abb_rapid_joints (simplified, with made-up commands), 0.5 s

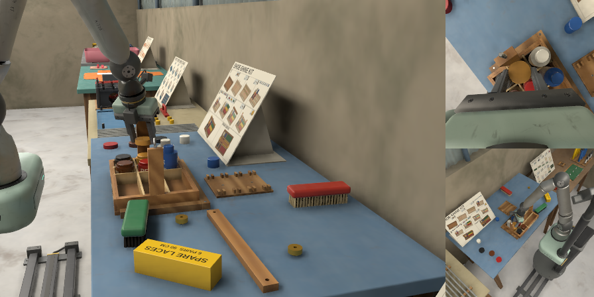R joints 16 17 39 136 15 14 -54, 403 183 108, 18 32 -93, 86 -50 -1, 48. Torso joints 517. Base. Camera 286 -1065 441, 26 92 -28, 96 -27 0
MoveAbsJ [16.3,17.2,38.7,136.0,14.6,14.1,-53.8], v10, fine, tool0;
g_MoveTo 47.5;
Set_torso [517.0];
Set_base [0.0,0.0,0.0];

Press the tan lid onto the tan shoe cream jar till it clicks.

MoveAbsJ [18.1,18.5,40.3,136.9,15.1,11.7,-55.2], v20, fine, tool0;
g_MoveTo 37.5;
Set_base [0.0,0.2,0.0];
